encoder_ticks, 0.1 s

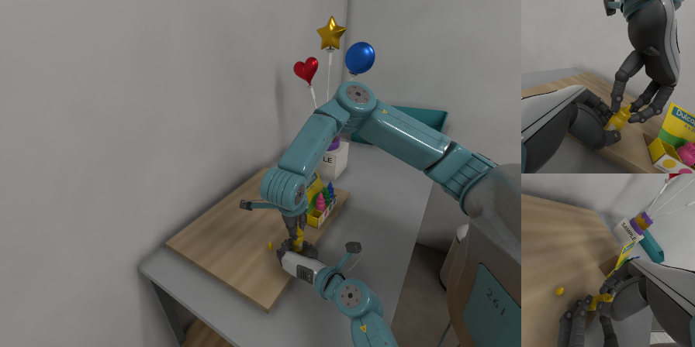R joints 139 31 -127 97 113 -107 166, 488 -273 84, -4 5 -100, -43 -90 -2, 15, tips 15 31 124, 23 58 124, 7 64 126. L joints 78 1 -86 92 8 -35 137, 488 -265 47, -13 -94 -32, -99 14 0, 21, tips 14 -27 124, 21 -63 126, 4 -63 125. Torso joints 174. Base. Camera 575 215 555, -2 -86 -51, -100 6 -7
3631,2403,606,3157,3337,832,3942,15,15,31,124,23,58,124,7,64,126,2938,2056,1073,3094,2134,1649,3606,21,14,-27,124,21,-63,126,4,-63,125,174,0,0,2048

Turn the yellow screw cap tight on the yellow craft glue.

3630,2402,605,3157,3339,833,3946,17,15,30,124,24,59,124,6,64,126,2937,2054,1074,3091,2133,1647,3607,23,14,-26,124,20,-65,126,4,-64,125,174,0,0,2048
